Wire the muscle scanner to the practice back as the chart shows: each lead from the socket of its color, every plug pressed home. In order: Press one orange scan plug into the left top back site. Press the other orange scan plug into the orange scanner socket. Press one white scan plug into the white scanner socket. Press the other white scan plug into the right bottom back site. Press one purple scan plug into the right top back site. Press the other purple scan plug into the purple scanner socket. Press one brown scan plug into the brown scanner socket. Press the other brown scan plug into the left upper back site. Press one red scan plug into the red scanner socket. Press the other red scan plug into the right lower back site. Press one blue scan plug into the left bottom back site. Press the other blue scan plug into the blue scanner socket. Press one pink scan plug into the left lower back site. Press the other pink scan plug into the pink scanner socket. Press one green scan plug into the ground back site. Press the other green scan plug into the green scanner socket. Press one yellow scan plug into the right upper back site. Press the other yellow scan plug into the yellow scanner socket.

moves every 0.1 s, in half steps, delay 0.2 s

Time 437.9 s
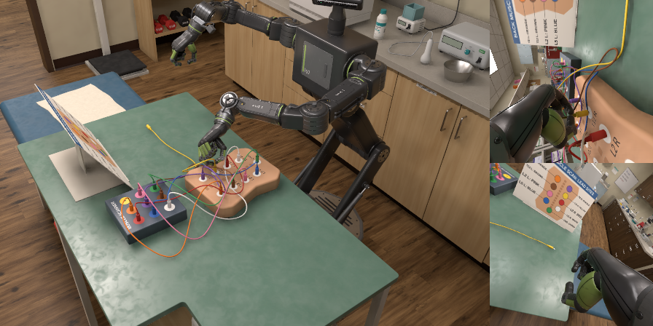C539 R438723682500600500410500457011t518528606i518566608m506543574r490540566l479539559e482699762 L475753561526568431593501536000t515462607i519447609m506455563r490457556l478458551e555712573

hold
hold
L507520499
L509520500
L507520499
L505520498
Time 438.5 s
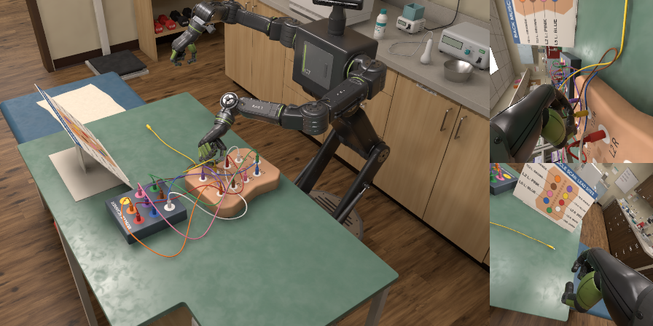C539 R438723682500600500410500457011t518528606i518566608m506543574r490540566l479539559e482699762 L475753561526568431593502536000t515462606i519447609m506455563r490457556l478458551e555713573

hold
L503520499
L504520500
hold
hold
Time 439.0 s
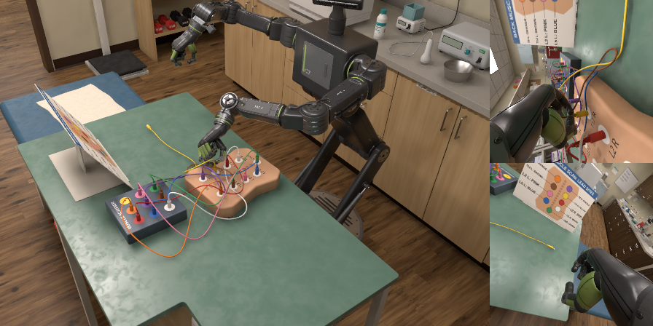C539 R438723682500600500410500457011t518528606i518566608m506543574r490540566l479539559e482699762 L475753561526568431593502537000t515462606i519447609m506455563r490457556l478458551e555713573

L507520499
L509520500
L507520499
L505520498
hold
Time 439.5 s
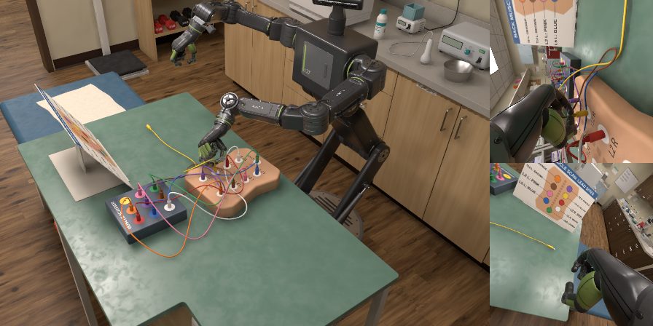C539 R438723682500600500410500457011t518528606i518566608m506543574r490540566l479539559e482699762 L475753561525568431593502536000t515462606i519447609m506455563r490457556l478458551e555713573

L503520499
L504520500
hold
hold
L507518499
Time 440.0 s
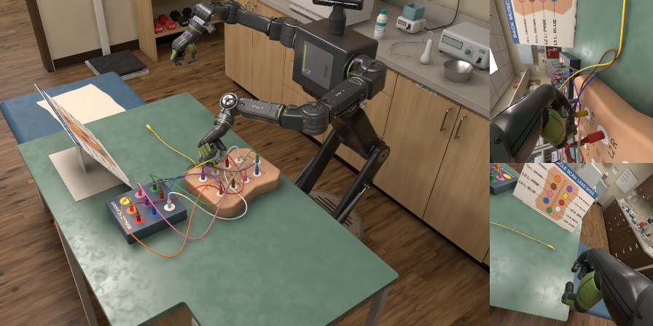C539 R438723682500600500410500457011t518528606i518566608m506543574r490540566l479539559e482699762 L475754561526568431593502536000t515463606i519447609m506455563r490457556l478458551e555713573

L507516499t506479487i505520484
L505508498t504486491i503513489m500500502r500501502l500501501
L504500500t503499498i500499496m500501507r500501504l501502506
L504498500t503508500i499488498r500502508l501502505
Lt503510501i499487499m500501509r500501505
Lt501510502i498488501l500500502
Lt500504501i499496501r500500502
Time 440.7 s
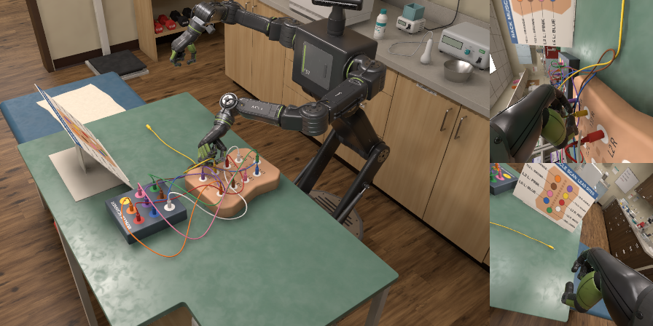C539 R438723682500600500410500457011t518528606i518566608m506543574r490540566l479539559e482699762 L475754561526568432593500536002t517466605i518441607m506456569r490459561l479461556e555713573

L503496499t500501500l500500502
Li500501500r500500502
Lr500500502l500500502
hold
L503494503
L497476516t500497499i501503499
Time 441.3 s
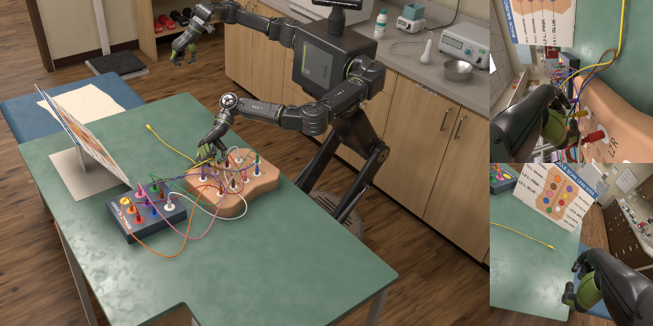C539 R438723682500600500410500457011t518528606i518566608m506543574r490540566l479539559e482699762 L475754561526568432593500536011t518472606i517434608m506457574r490459565l478461558e555713573

L491456529t499500500i500501500
L490436531t500497499i501503499r500500499
L493424525t500500501i500500501r500501500e484456515
L498430514
L503448503t500501500
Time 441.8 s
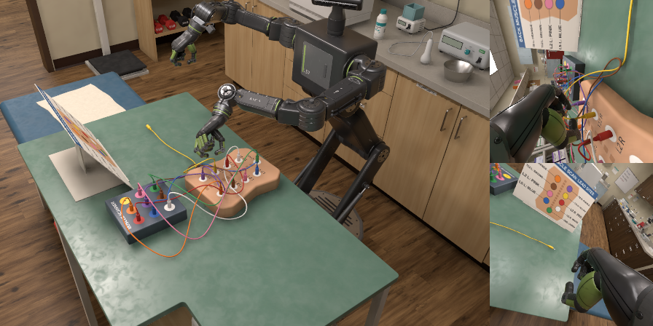C539 R438723682500600500410500457011t518528606i518566608m506543574r490540566l479539559e482699762 L473745566526568432593500536009t517471606i518436607m506457574r490459566l478461559e552709576

L503472497
L503490497
hold
hold
hold
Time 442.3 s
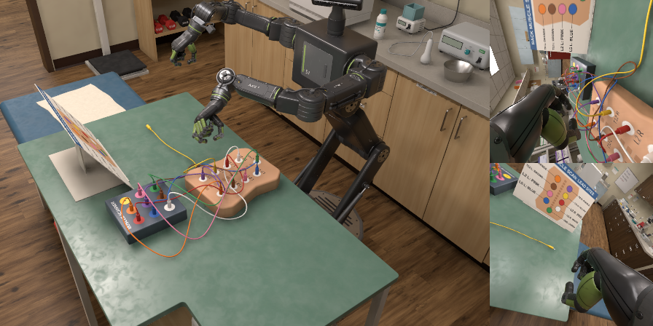C539 R438723682500600500410500457011t518528606i518566608m506543574r490540566l479539559e482699762 L472734568526568432593500536009t518471606i518436608m506457574r490460566l478461559e551702577

hold
L504496500
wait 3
B500501497
B501505490
B503511479
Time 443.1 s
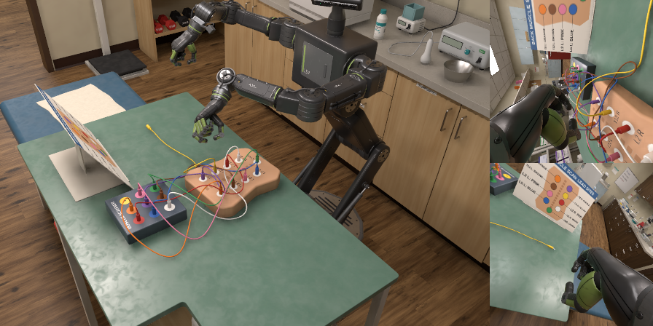C539 R438723682500600500410500457011t518528606i518566608m506543574r490540566l479539559e482699762 L472734568526568432593500536009t518471606i518436608m506457574r490460566l478461559e551702577

B505517467
B507522456
B508527447
B509531440
B510534434
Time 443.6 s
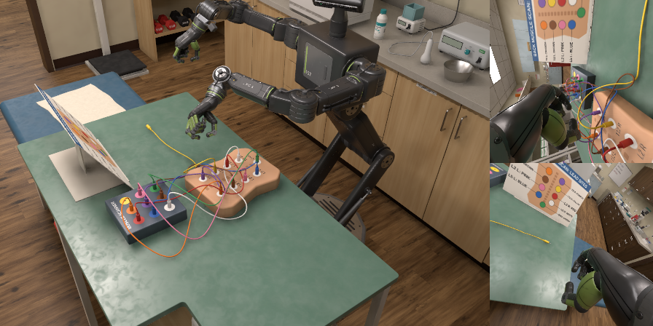C539 R441723690500600500406500466011t518528606i518566608m506543574r490540566l479539559e493699765 L464734573520568430596500527009t518471606i518436608m506457574r490460566l478461559e544702573

B512536428
B513538424
B513538423
B512538424
B512537426
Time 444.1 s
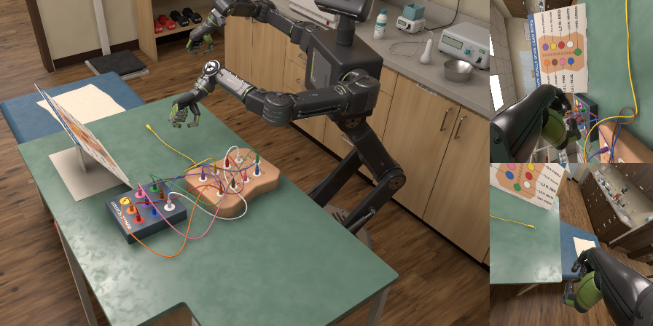C539 R454723708500600500400500492011t518528606i518566608m506543574r490540566l479539559e523699768 L446734589501568427600500501009t518471606i518436608m506457574r490460566l478461559e522702569

B512536429
B511533435
B509529442
B507525450
B506521459
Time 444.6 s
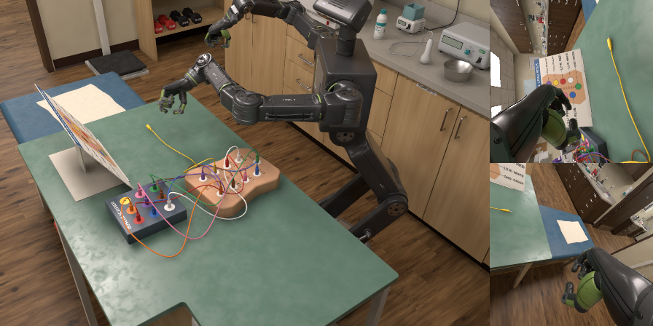C539 R472723723500600500402500520011t518528606i518566608m506543574r490540566l479539559e555699762 L431734611481568430596500474009t518471606i518436608m506457574r490460566l478461559e499702571

B505516469
B503510480
hold
hold
hold
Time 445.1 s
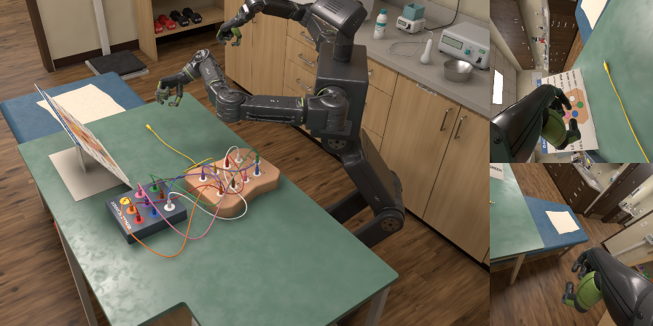C539 R482723729500600500406500534011t518528606i518566608m506543574r490540566l479539559e570699755 L426734624471568433592500460009t518471606i518436608m506457574r490460566l478461559e488702575

hold
hold
hold
L495510502508494497500
L489522510519486493500
